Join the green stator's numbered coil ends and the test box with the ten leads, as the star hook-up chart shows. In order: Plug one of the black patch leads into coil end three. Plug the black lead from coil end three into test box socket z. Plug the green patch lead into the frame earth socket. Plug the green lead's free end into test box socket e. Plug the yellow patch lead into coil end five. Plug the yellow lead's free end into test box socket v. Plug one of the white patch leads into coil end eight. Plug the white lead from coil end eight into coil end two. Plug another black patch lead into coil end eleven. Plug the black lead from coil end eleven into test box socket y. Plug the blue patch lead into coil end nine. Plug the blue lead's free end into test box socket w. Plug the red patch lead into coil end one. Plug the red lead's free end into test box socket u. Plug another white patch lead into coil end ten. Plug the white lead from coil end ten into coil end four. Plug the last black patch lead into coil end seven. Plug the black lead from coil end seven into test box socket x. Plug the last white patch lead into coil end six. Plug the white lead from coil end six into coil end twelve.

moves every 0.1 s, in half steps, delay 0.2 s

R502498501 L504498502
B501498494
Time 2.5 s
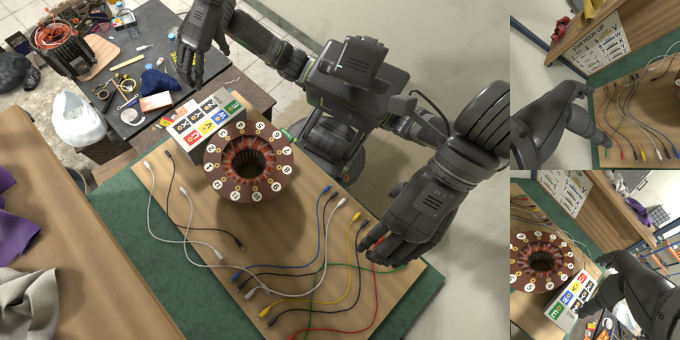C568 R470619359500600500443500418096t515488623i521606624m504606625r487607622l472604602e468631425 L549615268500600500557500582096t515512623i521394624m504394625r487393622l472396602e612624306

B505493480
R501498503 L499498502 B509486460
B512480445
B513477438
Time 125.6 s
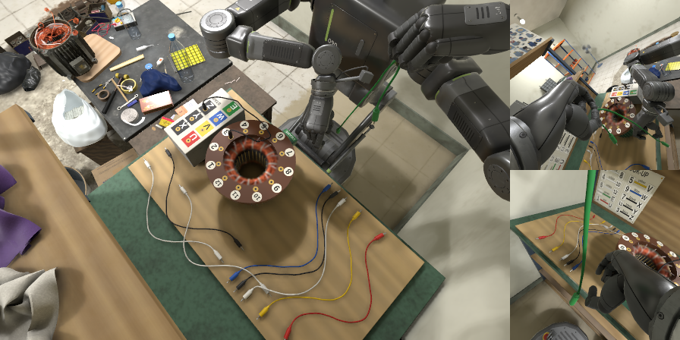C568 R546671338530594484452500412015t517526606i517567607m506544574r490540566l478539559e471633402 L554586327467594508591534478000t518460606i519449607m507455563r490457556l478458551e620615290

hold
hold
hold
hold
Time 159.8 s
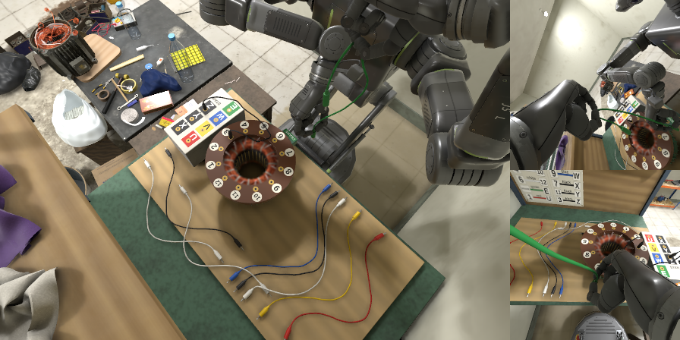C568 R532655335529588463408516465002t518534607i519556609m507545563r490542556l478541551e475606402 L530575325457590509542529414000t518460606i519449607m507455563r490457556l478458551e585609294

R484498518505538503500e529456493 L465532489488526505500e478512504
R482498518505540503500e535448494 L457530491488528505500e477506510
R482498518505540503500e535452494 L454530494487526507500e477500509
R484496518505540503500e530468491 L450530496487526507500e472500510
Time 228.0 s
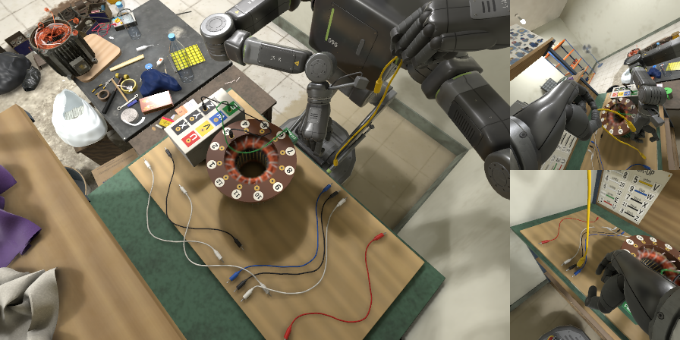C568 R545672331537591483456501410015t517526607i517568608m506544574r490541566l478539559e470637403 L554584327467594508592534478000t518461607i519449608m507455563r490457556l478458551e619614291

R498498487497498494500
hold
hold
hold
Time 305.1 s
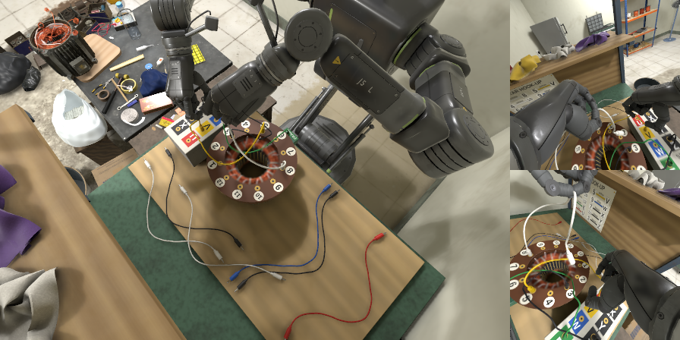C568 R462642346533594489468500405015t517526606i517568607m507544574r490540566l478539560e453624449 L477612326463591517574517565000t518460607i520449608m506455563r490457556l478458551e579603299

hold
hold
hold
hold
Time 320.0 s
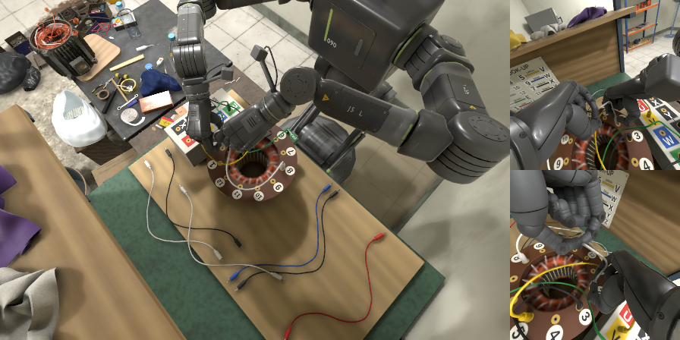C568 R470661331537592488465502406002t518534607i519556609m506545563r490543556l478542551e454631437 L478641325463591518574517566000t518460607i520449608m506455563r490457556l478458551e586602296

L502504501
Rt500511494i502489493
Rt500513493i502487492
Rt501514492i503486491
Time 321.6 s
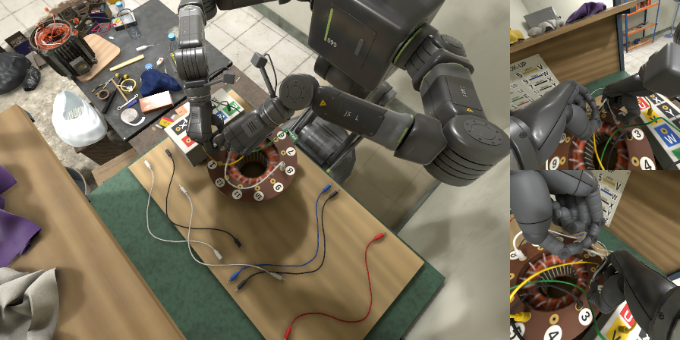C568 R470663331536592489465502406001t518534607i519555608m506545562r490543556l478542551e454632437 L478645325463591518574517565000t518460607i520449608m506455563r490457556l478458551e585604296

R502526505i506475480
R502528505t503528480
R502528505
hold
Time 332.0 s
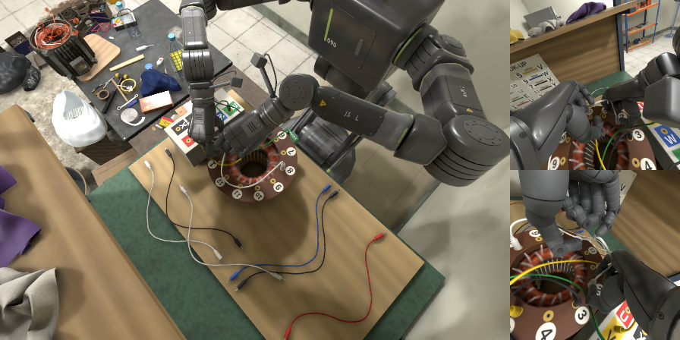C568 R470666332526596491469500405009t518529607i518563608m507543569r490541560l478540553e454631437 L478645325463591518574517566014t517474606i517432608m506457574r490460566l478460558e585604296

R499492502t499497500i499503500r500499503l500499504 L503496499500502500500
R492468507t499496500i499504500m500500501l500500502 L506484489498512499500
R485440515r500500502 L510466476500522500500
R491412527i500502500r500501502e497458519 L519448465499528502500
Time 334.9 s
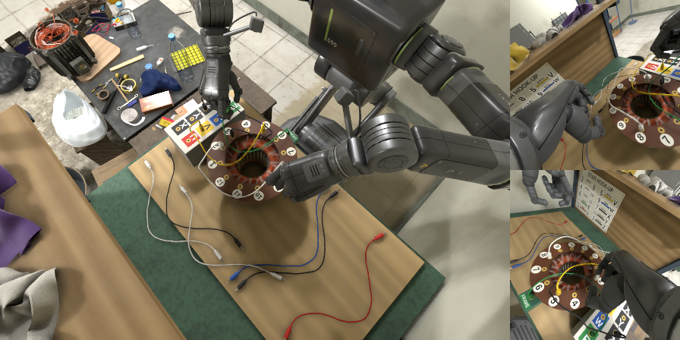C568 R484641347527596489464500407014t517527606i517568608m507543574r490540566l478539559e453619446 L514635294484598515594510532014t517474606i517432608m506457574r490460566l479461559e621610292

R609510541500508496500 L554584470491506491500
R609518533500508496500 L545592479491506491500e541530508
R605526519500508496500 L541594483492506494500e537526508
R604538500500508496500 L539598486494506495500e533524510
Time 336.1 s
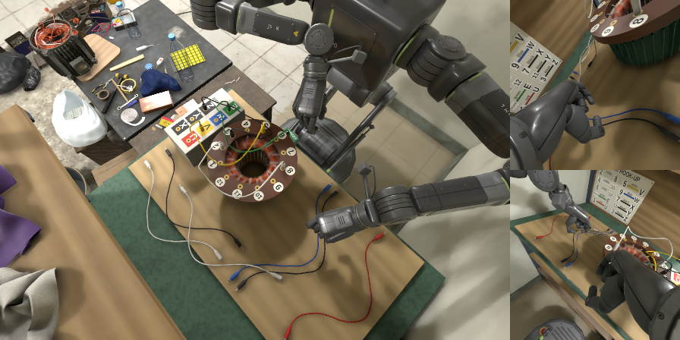C568 R541665344530594484453500412014t517527606i517568608m507543574r490540566l478539559e467618409 L542688279500600501598500520014t517474606i517432608m506457574r490460566l479461559e642628296

hold
R499498502
hold
hold
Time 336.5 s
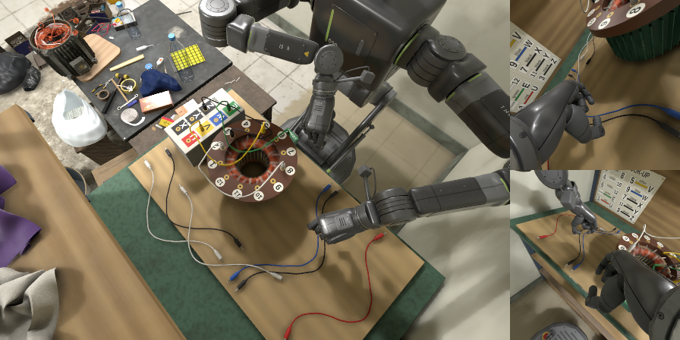C568 R546671338530594484453500412014t517527606i517568608m507543574r490540566l478539559e471623402 L543689278500600500598500520014t517474606i517432608m506457574r490460566l479461559e643628296

hold
R498498504 L499496502
R496496503 L497496501
hold
hold
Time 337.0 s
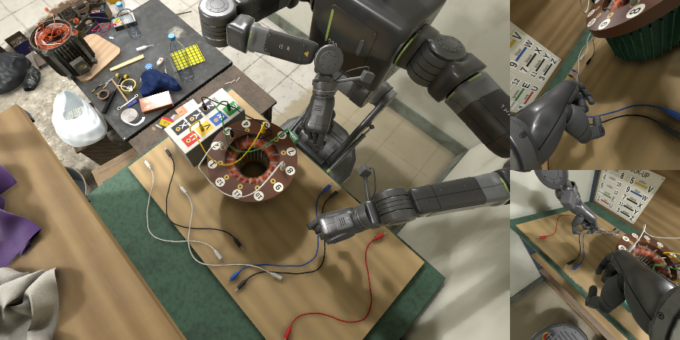C568 R546671338530594484453500412014t517527606i517568608m507543574r490540566l478539559e471623402 L543689278500600500598500520014t517474606i517432608m506457574r490460566l479461559e643628296

hold
L497518505500512500500t500499500
L494540511500524500500t500496499i501504499m500500499r500500499
L492554511500532500500t500498500i500502500m499500500r499500500
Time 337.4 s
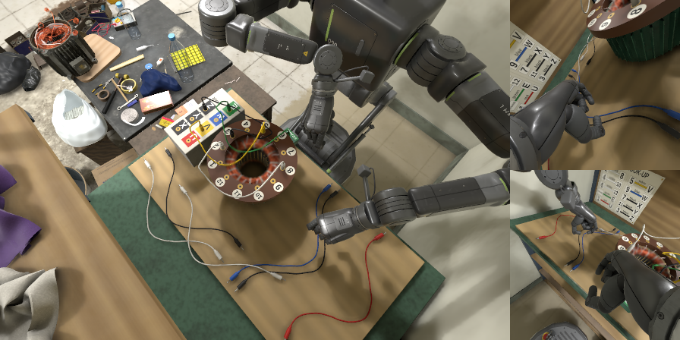C568 R546671338530594484453500412014t517527606i517568608m507543574r490540566l478539559e471622402 L543689278500600500598500519014t517474606i517432608m506457574r490460566l479461559e642628296

L492554511500532500500t500496500i500505500r499500500
L495548509500524500500i500504501m500500501r500500501
L498542508500514500500r501500500
L500532504500506500500t500498500
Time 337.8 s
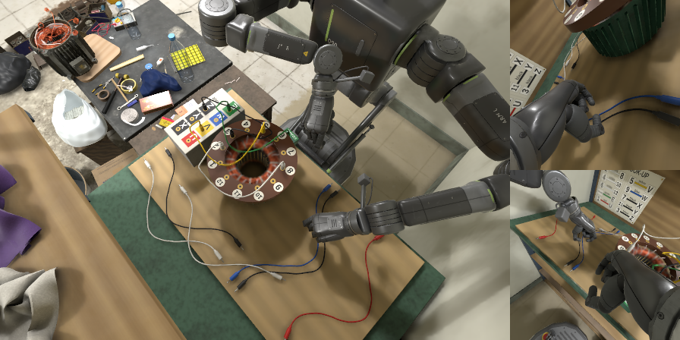C568 R546671338530594484453500412014t517527606i517568608m507543574r490540566l478539559e471622402 L541700280500600500600500498009t517470606i518436608m506457574r489460566l479461559e639631294

L500524504t500497498i501506497m500500499r500500499
L499512502t500501500i500501499m500499500r499500500e496496498
Lt501498500i501504499
Lt500500502i499498501m500500501
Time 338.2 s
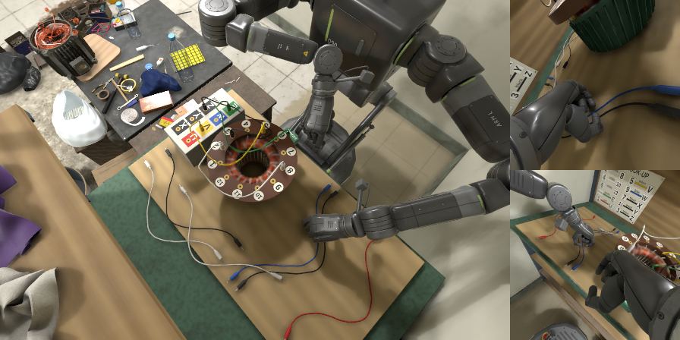C568 R546671338530594484453500412014t517527606i517568608m507543574r490540566l478539559e471622402 L541707280500600500600500494004t517467605i518441607m506457574r490460566l479461559e636633293

Lt500499502i500502501
R499500502 Lt500502502i500504501r501500500
Lt500502501
Li501505500
Li501505499
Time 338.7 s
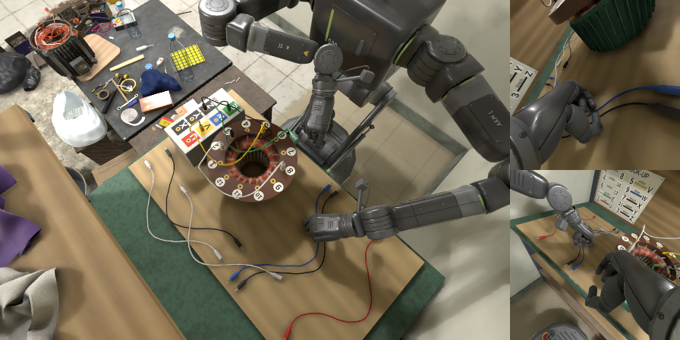C568 R546671338530594484453500412014t517527606i517568608m507543574r490540566l478539559e471623402 L541706280500600500600500494003t518467606i518442608m506457575r490460566l479461559e636632293

Li501505499
Li501505499
Li500504499
Lt500496499i500503498m500500499
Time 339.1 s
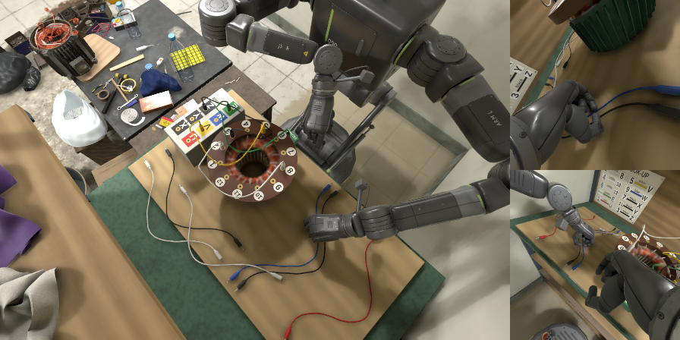C568 R546671338530594484453500412014t517527606i517568608m507543574r490540566l478539559e471623402 L541707280500600500600500494001t518468605i519448608m506457574r491460566l479461559e636632293

Lt500499501i500502499m500499500
L501502503t500499500i500502499
Lt501493498i502508496m500500498r500499498l500500499
Lt502487494i503512491m500500497r500500497l500500497
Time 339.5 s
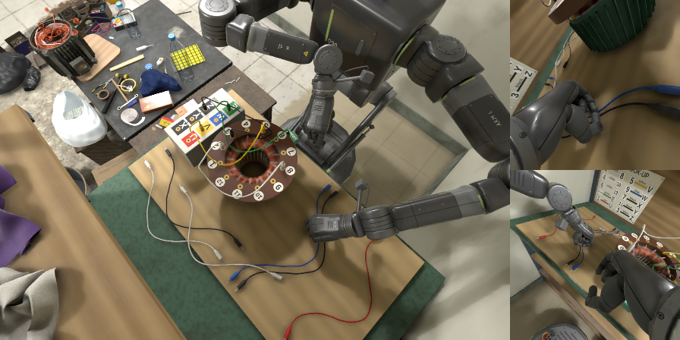C568 R546671338530594484453500412014t517527606i517568608m507543574r490540566l478539559e471623402 L541707280500600500600500494000t518466605i520452606m506457574r491460566l479461559e636632293

Lt502484493i503513490m500500497l501500497
Lm500500497r499500497
Lt502485492m500500497r499500497l501499498
L498500504m500500497l500500498
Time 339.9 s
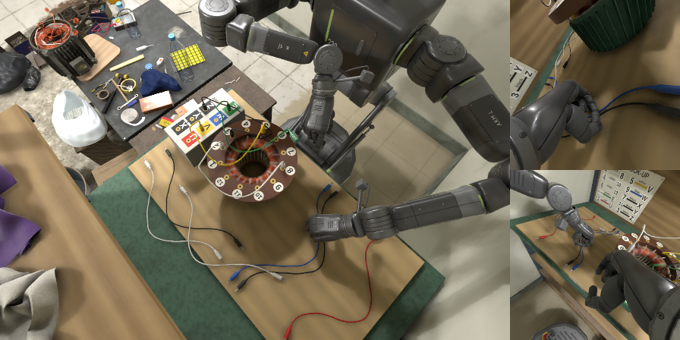C568 R546671338530594484453500412014t517527606i517568608m507543574r490540566l478539559e471623402 L541707280500600500600500494000t518464605i520454606m506456571r491460563l479461557e636632293

L498488504i503513489m500500497r500500497l500500498
L498470504t502485492m500500497l500500498
L499444506499500502500m500500497r500499497l500499498
L500426513500502504500m500500497l500499498
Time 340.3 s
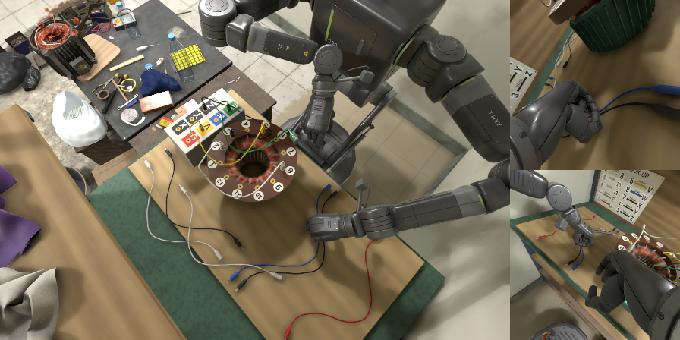C568 R546671338530594484453500412014t517527606i517568608m507543574r490540566l478539559e471623402 L541706281500600500600500494000t518464605i520454606m507456568r490460560l479460554e636632293

L499406524502506510500t502484491m500500497r500499498l500499498
L497394532502506513500i503510490m500499498r500499498
L497388537503508515500l500499499
L498388538503508515500m500499499r500499499
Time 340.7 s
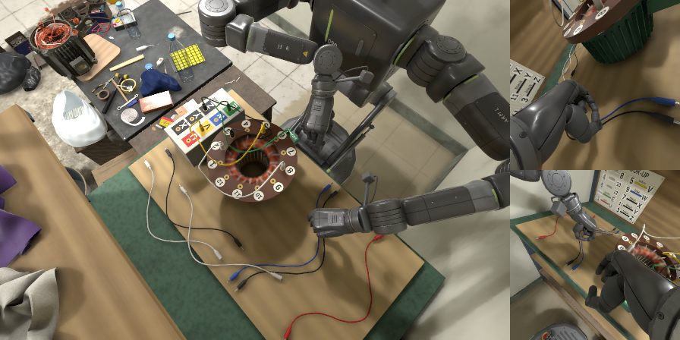C568 R546671338530594484453500412014t517527606i517568608m507543574r490540566l478539559e471623402 L540693283497600500600503492000t518464605i520454607m507456564r490459558l478459552e640629295

L501388541503508515500t502487493i502510492m500499498r500499499l500499499
L506394548502508514500t501492495i501505495m500499497r500499498l500499498
L512398558502508514500t501497498i501501498r500499498
L519404567502506513500t500502500i500498500
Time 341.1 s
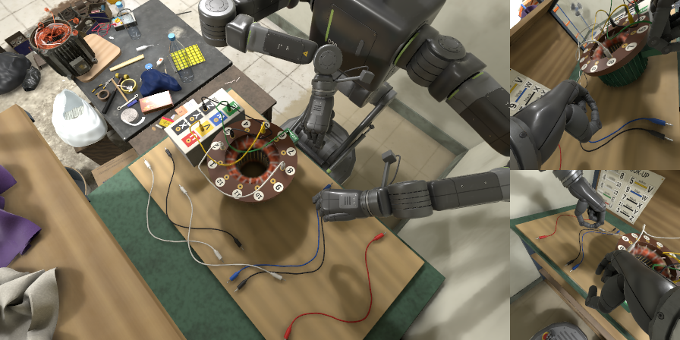C568 R546671338530594484453500412014t517527606i517568608m507543574r490540566l478539559e471623402 L540670290486599503598514487000t517463605i520453606m507455562r490458556l478458551e646627297

L527414573502506513500i499498501m500501503r500500502l501501502
L533420578503506511500m500502505r500500504l501502504
L537428585503506511500t500498499i500502499m500502506r500501505l501502504
L539432586503506511500t502491495i502508494
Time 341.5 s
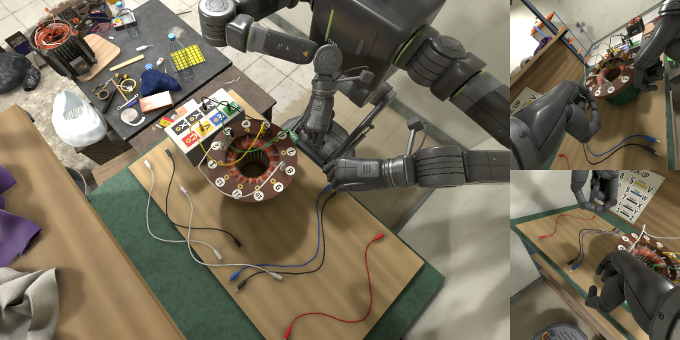C568 R546671338530594484453500412014t517527606i517568608m507543574r490540566l478539559e471623402 L543651303477597504596524483000t517464605i520451606m507454561r490457555l478458549e652626301

L539436581502506510500t502485491i503513490m500500501r499500500
L534436572503506508500t502488493i502510493m500499498r499499497l500499498
L523438551502504505500t501493497i501505497m500500497
L511438531t500498499i500501499m500500497
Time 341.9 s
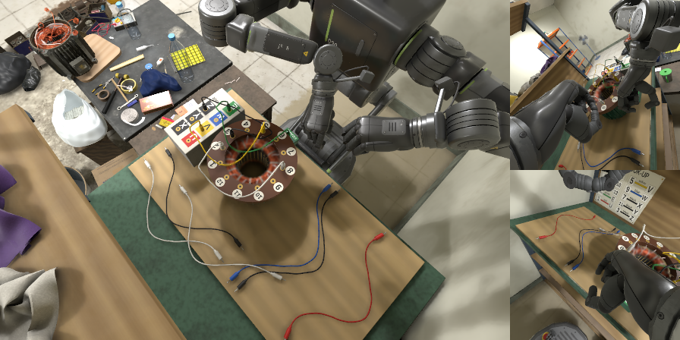C568 R546671338530594484453500412014t517527606i517568608m507543574r490540566l478539559e471623402 L551636320469595506593531479000t518463604i520452605m507456566r490458559l479460553e659627306

L502444513t500502501i500498501m500500497r500499498l500499498
L500452504i500498501m500499500r500499500l501500500
L499460502m500500503r500501502l501501502
L497466501t500498499i500502499m500500505r500501504l501501503e490486497
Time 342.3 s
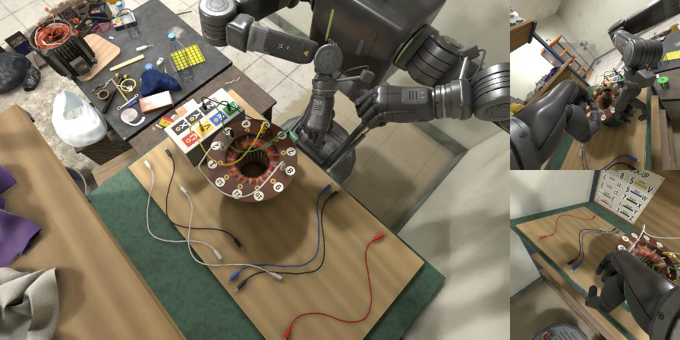C568 R546671338530594484453500412014t517527606i517568608m507543574r490540566l478539559e471623402 L555624327467594507592534478000t517463605i520451606m507456563r490457556l478458551e658626305

L498470504t501491495i501508495r500501503e493484496
L498470504t502485491i503513490m499500500r500500501
L499470502t502488494i502510493m500500497r500499497l500499498
L497466501t501493496i501506496r500499497
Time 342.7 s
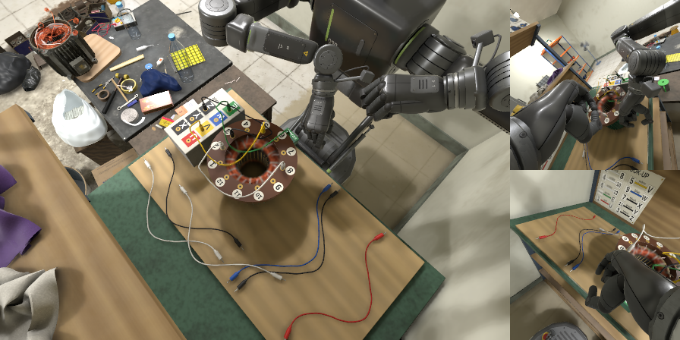C568 R546671338530594484453500412014t517527606i517568608m507543574r490540566l478539559e471622402 L555617327467594508591534478000t518463604i520451606m507456567r490458559l479459553e655622303

L497452501t500498499i500501499m500500497
L498436504t500503501i500498501m500500497r500499498l500499498
L498418504m500499500r500500499l501500500
L498408504m500500503r500501502l501501502e464452490
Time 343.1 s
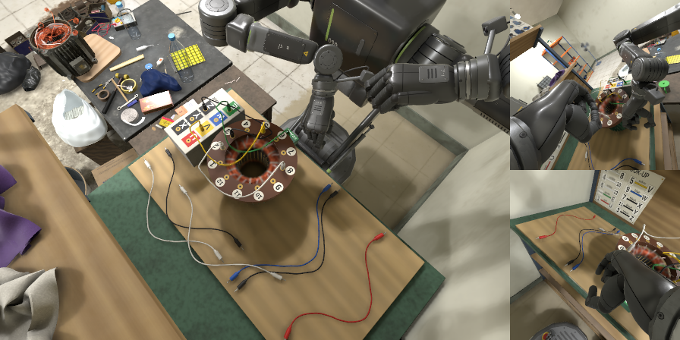C568 R546671338530594484453500412014t517527606i517568608m507543574r490540566l478539559e471623402 L554610327467594508592534478000t517462605i520452606m507456563r490457557l478458551e652619302

L499414502t500498499i500502499m500500505r500502504l501502503e469452495
L499426502t501490495i501508495r500501503e474460498
L499454502t502485491i503513490m500500501r499500500
Lt502488494i502510493m500500497r500499497l500499498
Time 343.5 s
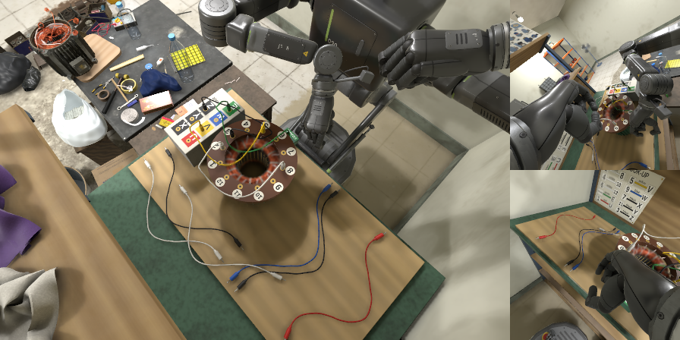C568 R546671338530594484453500412014t517527606i517568608m507543574r490540566l478539559e471623402 L554593327467594508592534478000t517464605i520450606m507456565r490458558l479459552e645610300

Lt501493496i501506496
Lt501498499i501501499
L498498504t500503501i500498501m500500497r500499498l500499498
Lm500499500r500499500l500499500
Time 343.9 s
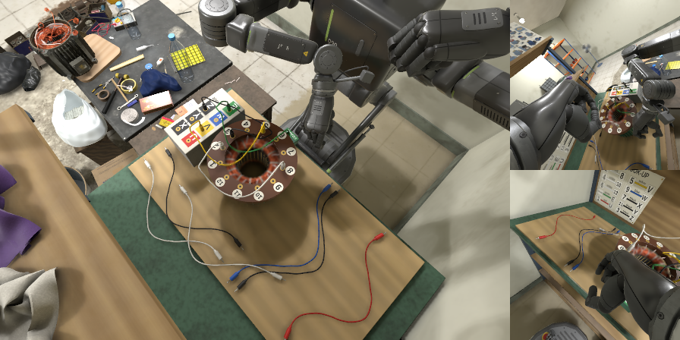C568 R546671338530594484453500412014t517527606i517568608m507543574r490540566l478539559e471623402 L554588327467594508592534478000t517462605i520452606m507456564r490458557l478459552e642606299

L497512494i500498501m500500501r500500501l500500501
L495536479499498497500t500500501i499497501m500501506l501501503
L494562461501496494500i499493502m500499507r500503506l501501505
L489580447500496491500i498493501m500501509r500502505l500502504
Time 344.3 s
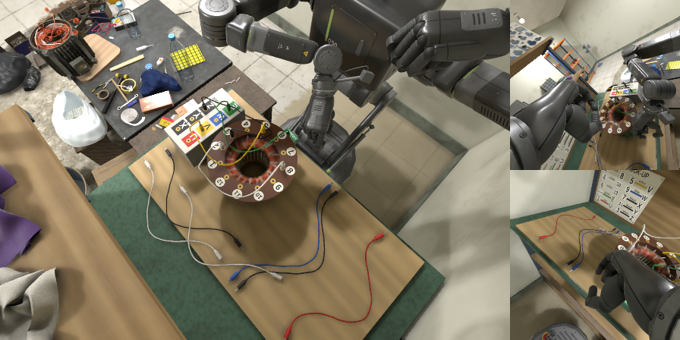C568 R546671338530594484453500412014t517527606i517568608m507543574r490540566l478539559e471623402 L554589326467594508592534478000t517465605i520450607m507455563r490457556l478458551e642607299

L488592442498496490500t500501500i499494500m499500506l500501503
L489596440497496492500m499501504r500500502
L488594442497496492500t500503500i499497500r500500502l500500502
L489596440498494490500t500502500m500500501r500500502
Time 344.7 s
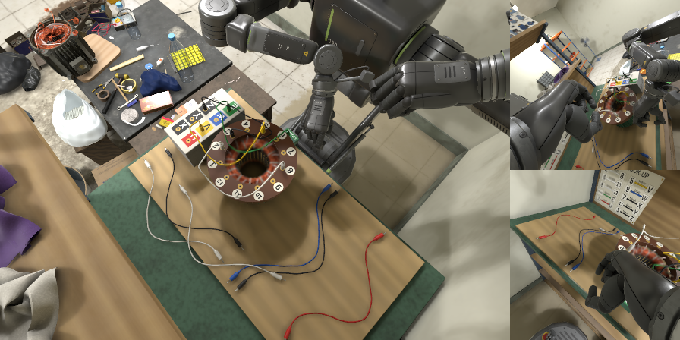C568 R546671338530594484453500412014t517527606i517568608m507543574r490540566l478539559e471623402 L553604316472596507594529481000t517464606i519442608m506456573r490459562l478460556e646615299

L488594442497494489500t500503500i499497500r500500502l500500502
L489594440497494489500r500500502
L489594440498496490500t500503500i499497500r500500502
L489592440497496492500
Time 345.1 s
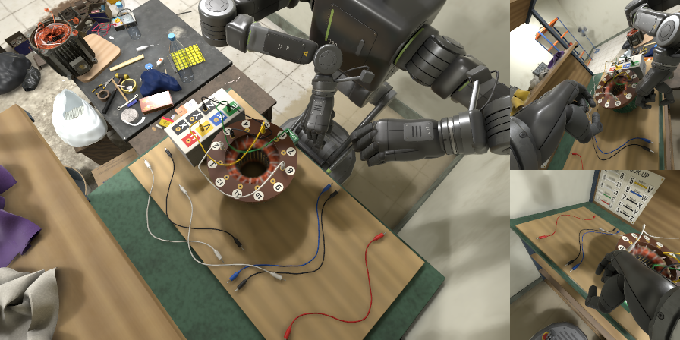C568 R546671338530594484453500412014t517527606i517568608m507543574r490540566l478539559e471623402 L551624303478597505596522484004t517467606i518439608m506456574r490460564l478460558e650621300

L489592440497494492500t500503500i499497500l501501501e499508502
L490594441497494492500e493506496
L489594443498496490500t500503501i500497500e489506492
L488596442497496489500e480510487
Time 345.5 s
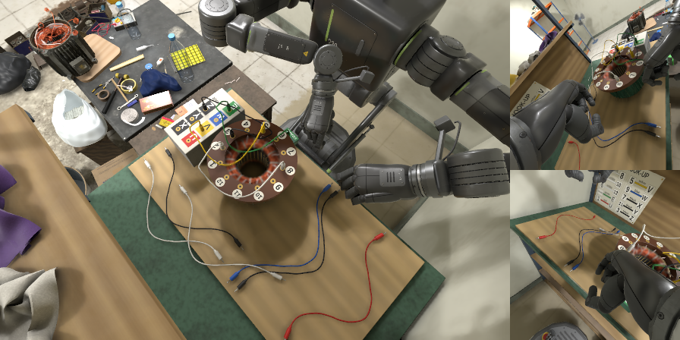C568 R546671338530594484453500412014t517527606i517568608m507543574r490540566l478539559e471622402 L549646289485599503598515487010t517471606i517435608m506456574r490460566l479461559e650625300

L487592439496494491500t500502500i500497500e478506486
L489594440497494492500
L490592441497494492500
L489594443498496490500i500501500
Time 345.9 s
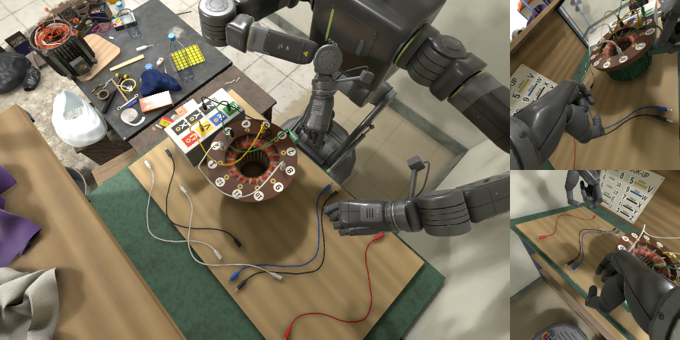C568 R546671338530594484453500412014t517527606i517568608m507543574r490540566l478539559e471623402 L547664278492600502599509489013t517473607i518433608m506456574r490460566l479461560e646626298

L489584447497496492500i500501500
L491568457497496494500
L495546470
L498520487497498496500
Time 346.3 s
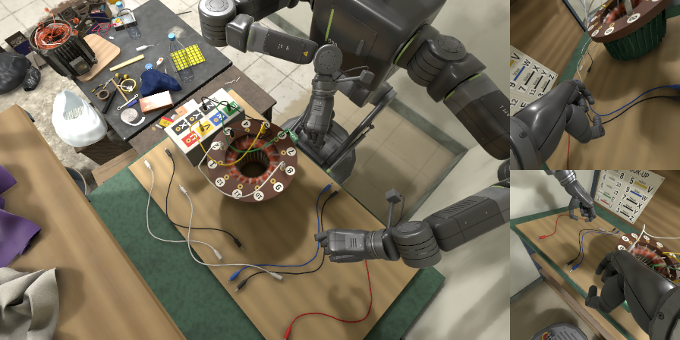C568 R546671338530594484453500412014t517527606i517568608m507543574r490540566l478539559e471623402 L545685264498600501600502493014t517473606i517432608m506456574r490460566l479461560e637629293

hold
hold
hold
L501496503
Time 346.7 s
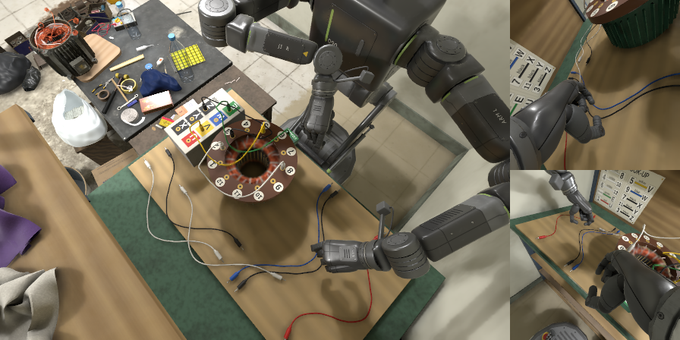C568 R546671338530594484453500412014t517527606i517568608m507543574r490540566l478539559e471623402 L544690261500600500600500494014t517473606i517432608m506456574r490460566l479461560e635630293

hold
hold
L500496504
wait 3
L505516516500498500500i500501499
